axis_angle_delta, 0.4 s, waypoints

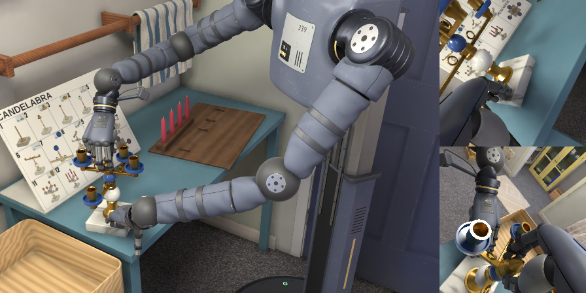R 549 -187 197, -1 1 -100, 49 87 0, 17, tips 12 29 124, 25 60 125, 6 63 125, -10 41 57, -21 40 52. L 533 -67 32, 12 -16 -98, -10 98 -17, 96, tips 15 12 123, 21 -106 124, 4 -106 125, -13 -107 122, -28 -104 102. Base. Camera 735 935 882, -36 -79 -49, -91 40 3

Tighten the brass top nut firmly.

right position: 0.2 -0.1 0.1; rotation: -0.02 -0.06 -1.00 6.9; gripper: 0.3; thumb: 0.9 2.1 -0.7; index: -0.3 -0.9 -0.3; middle: 0.0 -1.2 -0.6; ring: -0.1 0.2 -0.1; little: 0.0 0.1 -0.1
left position: 0.0 0.1 -0.4; rotation: 0.93 0.37 -0.03 0.9; thumb: 0.0 0.0 0.0; index: 0.0 0.0 0.0; middle: 0.1 0.4 0.0
base: 0.0 0.0 0.0
